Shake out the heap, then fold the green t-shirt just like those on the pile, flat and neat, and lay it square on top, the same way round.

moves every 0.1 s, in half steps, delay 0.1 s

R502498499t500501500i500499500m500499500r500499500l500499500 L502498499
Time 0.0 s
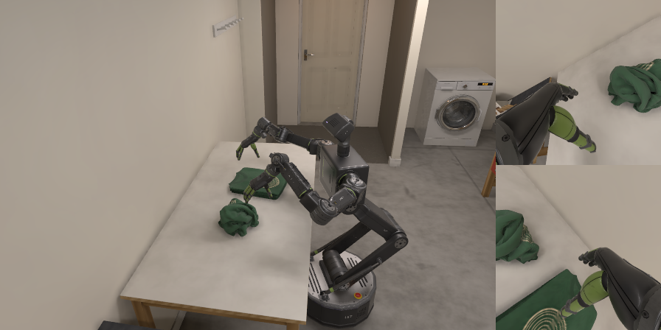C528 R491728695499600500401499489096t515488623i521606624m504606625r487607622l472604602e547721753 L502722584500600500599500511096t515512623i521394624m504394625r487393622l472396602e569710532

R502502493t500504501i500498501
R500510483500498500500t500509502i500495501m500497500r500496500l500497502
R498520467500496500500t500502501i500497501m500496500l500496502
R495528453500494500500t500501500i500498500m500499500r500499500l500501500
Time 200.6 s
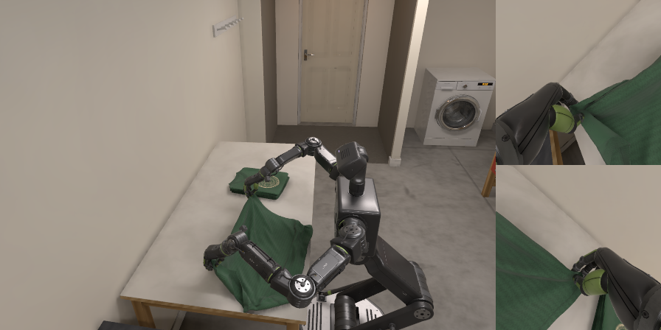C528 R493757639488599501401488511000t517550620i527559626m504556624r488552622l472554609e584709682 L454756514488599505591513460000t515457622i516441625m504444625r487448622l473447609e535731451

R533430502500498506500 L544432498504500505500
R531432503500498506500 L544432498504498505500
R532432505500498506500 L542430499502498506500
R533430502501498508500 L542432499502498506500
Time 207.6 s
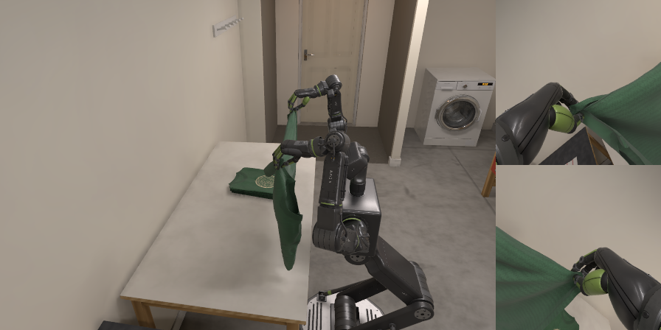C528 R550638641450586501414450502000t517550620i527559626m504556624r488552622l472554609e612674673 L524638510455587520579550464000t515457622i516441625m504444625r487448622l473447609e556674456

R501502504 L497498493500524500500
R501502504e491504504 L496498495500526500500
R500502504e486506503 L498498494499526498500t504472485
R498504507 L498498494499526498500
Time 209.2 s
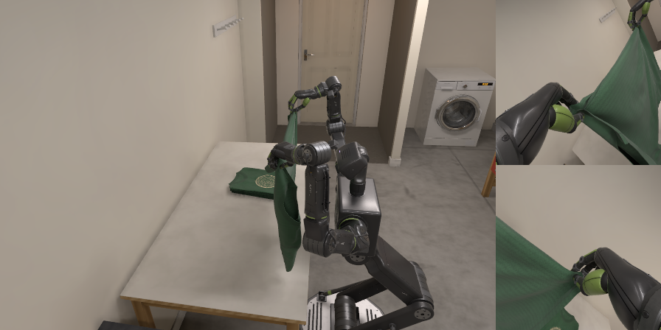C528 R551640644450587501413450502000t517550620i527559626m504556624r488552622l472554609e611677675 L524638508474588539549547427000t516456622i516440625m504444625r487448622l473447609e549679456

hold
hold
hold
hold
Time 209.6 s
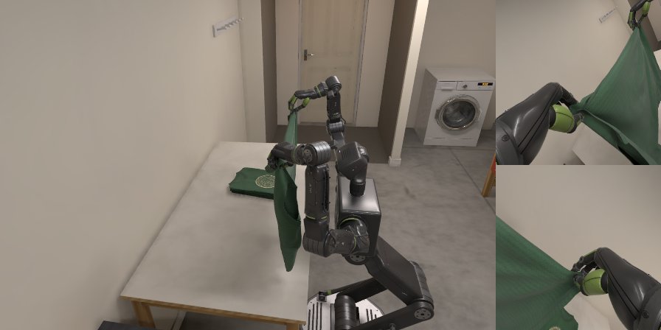C528 R551640644450587501413450502000t517550620i527559626m504556624r488552622l472554609e611677675 L524638508474588539549547427000t516456622i516440625m504444625r487448622l473447609e549679456

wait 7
B497500500
B487499502
L504498499 B473497503
B463495504
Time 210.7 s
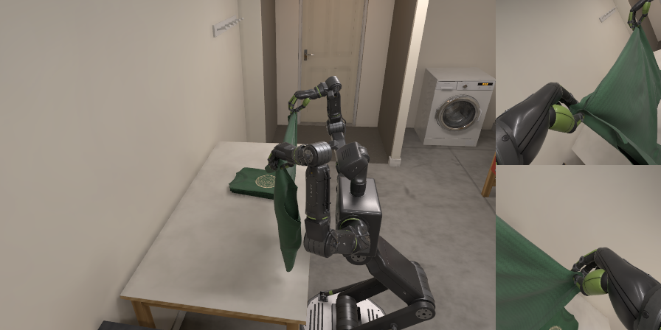C528 R552641644451587501413451501000t517550620i527559626m504556624r488552622l472554609e613677674 L525638507474589538550546427000t516456622i516440625m504444625r487448622l473447609e552679456

B461495504
B470496504
B486499502
hold
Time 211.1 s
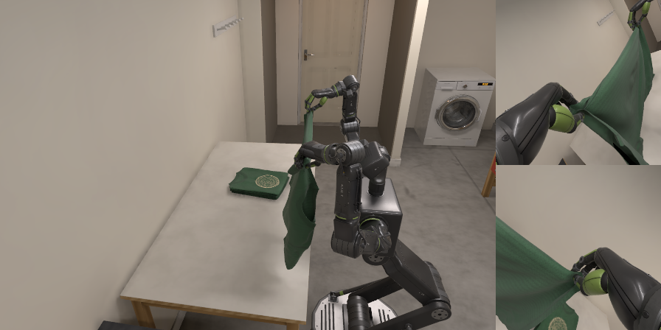C528 R572639641449586501414449500000t517550620i527559626m504556624r488552622l472554609e627677673 L547637504472588538550548428000t516456622i516440625m504444625r487448622l473447609e568679454

hold
R487502499499500498500
hold
hold
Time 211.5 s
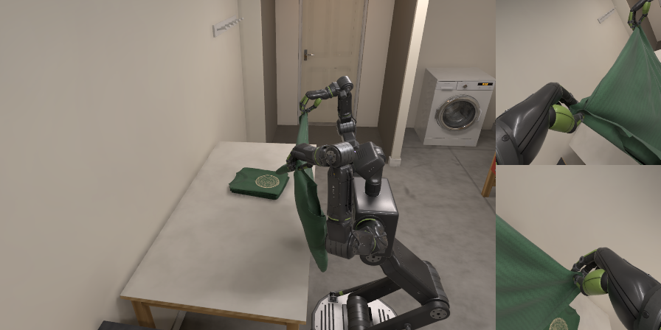C528 R565641642451587500413451501000t517550620i527559626m504556624r488552622l472554609e627677673 L540638505474589538551546427000t516457622i516440625m504444625r487448622l473447609e568680454

hold
hold
hold
hold
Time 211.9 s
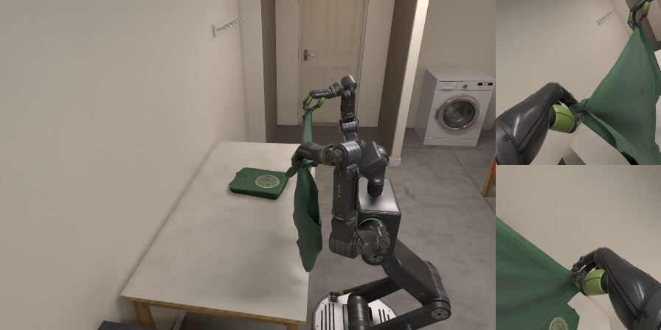C528 R568640642450587500413450501000t517550620i527559626m504556624r488552622l472554609e627677673 L543638505473588538550547427000t516456622i516440625m504444625r487448622l473447609e569679453

hold
hold
hold
hold
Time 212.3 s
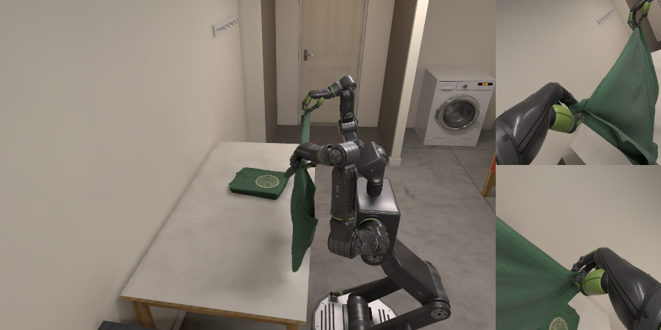C528 R568641642450587500413450501000t517550620i527559626m504556624r488552622l472554609e627677673 L542638505473588538550547427000t516456622i516440625m504444625r487448622l473447609e569679453

R510504498 L508506499
R520512497 L518514497500498500500
R534522493 L529524493500496500500
R544530492501502497500 L539532491500496500500
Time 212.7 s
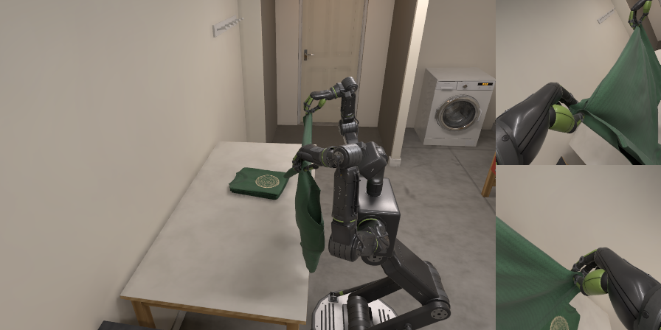C528 R570643641450587500413450501000t517550620i527559626m504556624r488552622l472554609e628678674 L545640504473588538551547428000t516457622i516440625m504444625r487448622l473447609e569681452

R548538492 L544540492500496500500
R547544493499500496500 L541548490500496500500
R538548494499500496500 L534552493502496499500
R528548496500502496500 L524554495501496497500
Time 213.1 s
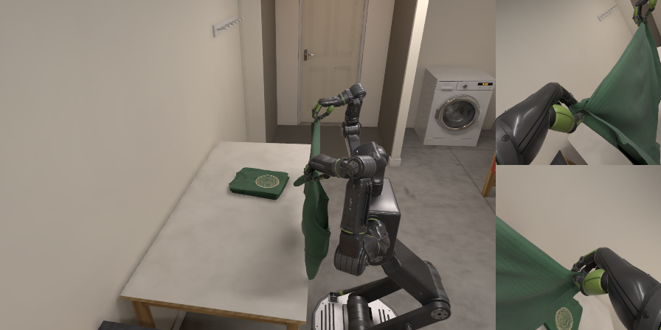C528 R581652639452588500413452501000t517550620i527559626m504556624r488552622l472554609e633684678 L554650502471588537553547430000t516457622i516440625m504444625r487448622l473447609e571689444

R514552497 L512556498499496498500
R502554499500500496500 L504558499497496499500
R497558503 L498562501497498497500e525544469
R497562503500500496500 L496566501497498497500
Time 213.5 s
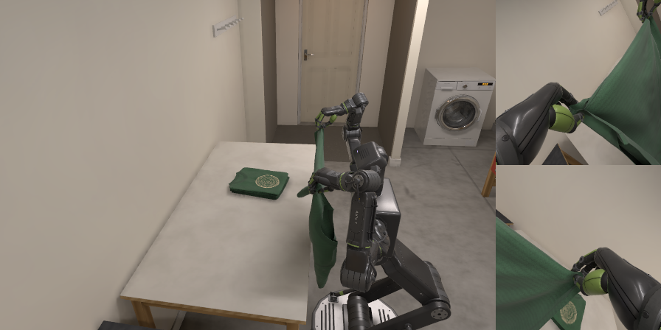C528 R584664638454589501411454502000t517550620i527559626m504556624r488552622l472554609e636691682 L557663502471589536556546431000t516457622i516440625m504444625r487448622l473447609e575698437

R496564501500500494500 L496568501497498497500
R494562502 L496566501497498497500
R493558503499500496500 L494560502497498497500
R493554503499500496500 L492554501497498497500
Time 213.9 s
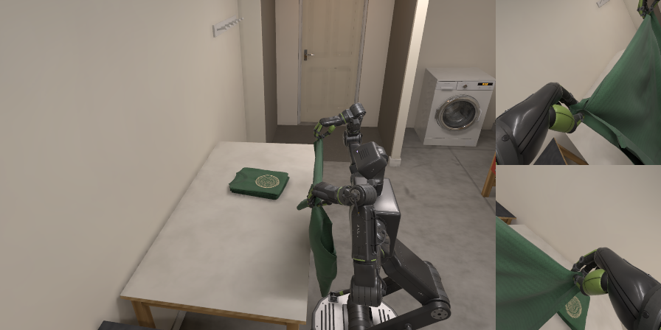C528 R583678638456590501410456502000t517550620i527559626m504556624r488552622l472554609e638701685 L556678502472590533558543431000t516457622i516440625m504444625r487448622l473447609e581709431

R488548502500500496500 L488548502497498497500
R482542505500500494500 L482544505497498497500
R472540506500500494500 L472542506496498495500
R462538508500502494500 L464540506496498495500
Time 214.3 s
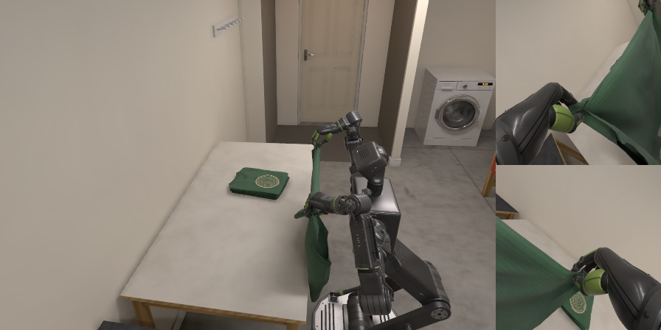C528 R581689639460592501408460502000t517550620i527559626m504556624r488552622l472554609e641708687 L553689503473592530560540431000t516457622i516440625m504444625r487448622l473447609e587715427

R454538509 L456538508497498497500
R450536511500500496500 L450536511497498497500m500510495
R445534513500500494500 L444534511497498497500
R440534512498502494500 L440534512497498497500
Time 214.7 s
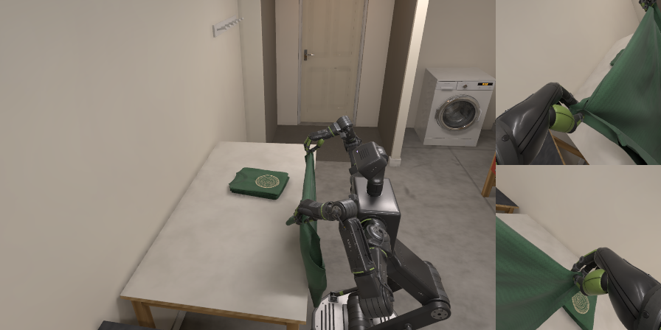C528 R571697641464593501407464503000t517550620i527559626m504556624r488552622l472554609e641712688 L544697505476593527562536431000t516457622i516440625m503444625r487448622l473447609e588718427

R436534512500502496500 L436532512497498497500
R432532513500502496500 L434530513497498497500
R430530514 L432530513497498497500
R430530514500500496500 L432532513497498497500e473494513
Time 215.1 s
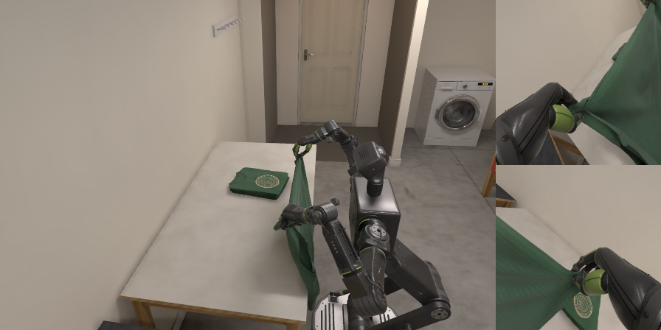C528 R557705644468595501405468504000t517550620i527559626m504556624r488552622l472554609e637712688 L530705507478594525564533431000t516457622i516440625m503444625r487448622l473447609e583718428

R432530513500500496500 L432530513495498498500
R432530513499502496500e473488497 L432528513495498498500
R434530513499502496500 L435530514497498497500
R436528512500502496500 L438530511497498497500
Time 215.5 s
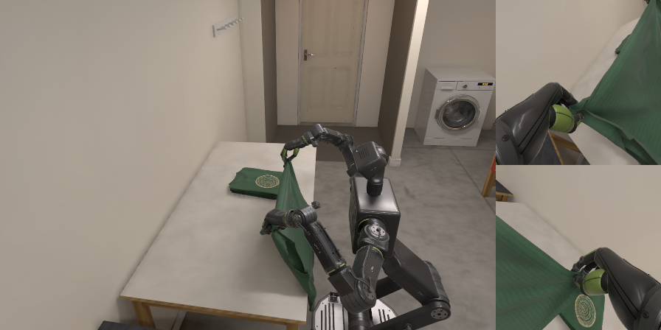C528 R542712647472596501404472505000t517550620i527559626m504556624r488552622l472554609e631710688 L515712510481596521566529430000t516457622i516440625m503444625r487448622l473447609e576717432

R438532511500502496500 L440532510497498497500
R442532512500502496500 L444532511497498497500
R446532510500502496500 L447532512497498497500
R448530509499502496500 L449530511495498498500
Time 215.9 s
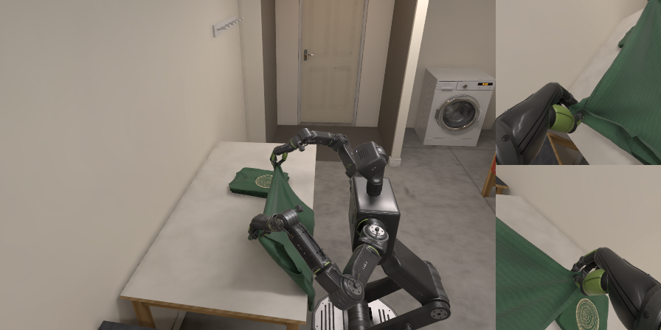C528 R528720649476597502403476506000t517550620i527559626m504556624r488552622l472554609e623708687 L501720513483597518568525431000t516457622i516440625m503444625r487448622l473447609e568717436

R448530509499502496500 L448532509495496498500
R449530511500502496500e464494490 L448530509497496497500
R448532509500502496500e463492488 L448530509496496495500
R448530509500502496500 L449530511496496495500
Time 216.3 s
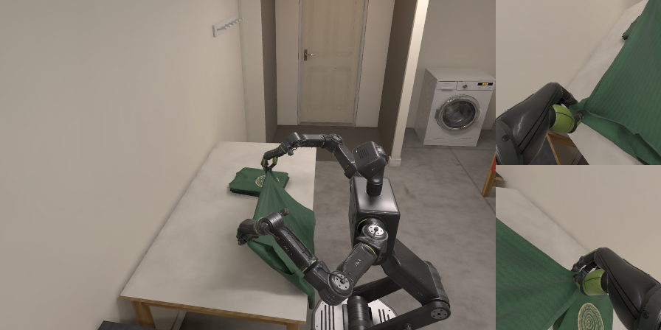C528 R516727652480598501402480507000t517550620i527559626m504556624r488552622l472554609e614707685 L489727515486598515570520431000t516457622i516440625m503444625r487448622l473447609e561718442

R448530509500502494500 L449532511495496498500e470500529
R448530509500502494500 L449530511495498498500e471498530
R448530509500502496500 L448528509497498497500
R448530509499502496500 L448530509497496497500
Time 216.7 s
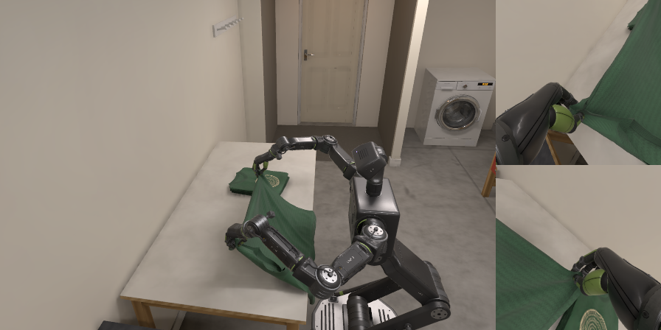C528 R504734654485599501402485509000t517550620i527559626m504556624r488552622l472554609e605707682 L478735518489599511572515432000t516457622i516440625m503444625r487448622l473447609e554718449

R448530509499502496500 L448530509495496498500
R448530509500502496500 L449530511495496498500
R452528510500502496500 L453526512497496497500
R461522509500500496500 L461524509497498497500
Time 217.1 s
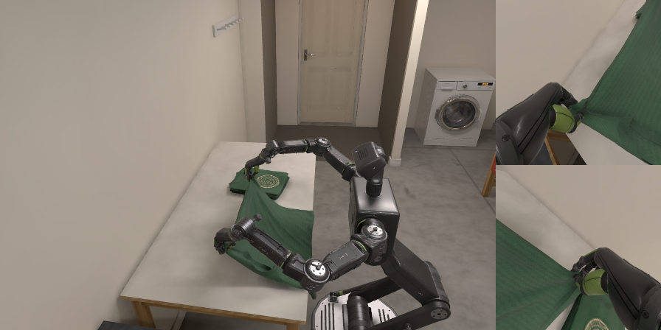C528 R493742656489599501401489510000t517550620i527559626m504556624r488552622l472554609e595708677 L466742520492599508574511434000t516457622i516440625m503444625r487448622l473447609e547720457

R472514506499500498500 L472516504497498499500
R482508503499502498500 L482510503497498499500
R492504501 L492502501
hold
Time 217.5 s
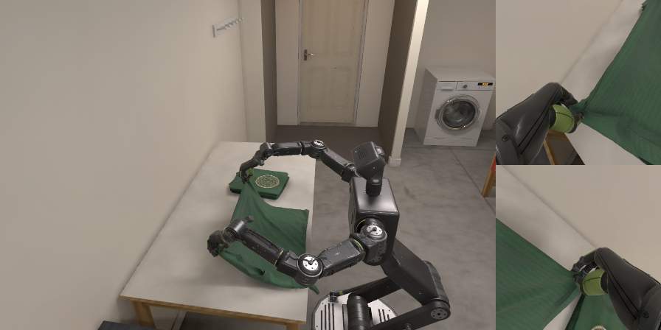C528 R487745658492600501401492511000t517550620i527559626m504556624r488552622l472554609e588709673 L459746521494600506575508435000t516457622i516440625m503444625r487448622l473447609e542720464

hold
hold
hold
hold
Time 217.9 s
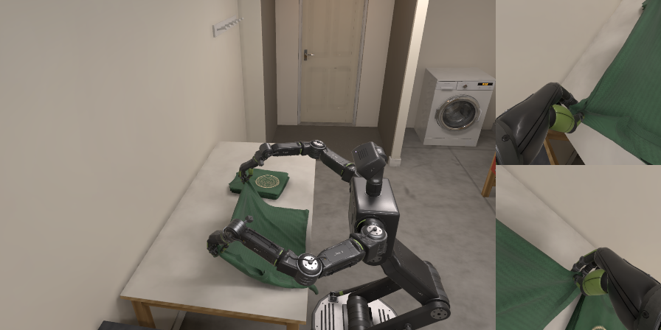C528 R486746658492600501401492511000t517550620i527559626m504556624r488552622l472554609e588709673 L459746521494600506575508435000t516457622i516440625m503444625r487448622l473447609e542720465

R504496500 L504496499
R506494500 L506496498
hold
hold
